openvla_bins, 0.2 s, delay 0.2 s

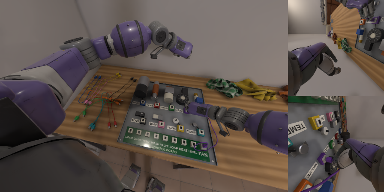R 277 64 578, 15 -14 98, -98 -12 13, 0, tips 16 39 123, 18 54 125, 6 44 72, -10 40 63. L 210 -220 530, 36 -14 92, -88 -37 29, 12, tips 15 -27 124, 15 -66 125, 7 -44 75, -10 -41 66. Base. Head 28 52. Camera 1406, 0 -61 -79

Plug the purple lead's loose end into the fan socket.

129 132 132 128 128 128 1 127 121 131 127 134 132 128 128 127 128 129 128 128 128 128 128 128 128 32 128 128 128 128 128 128 128 128 128 128 128 128 128 128 128 128 128
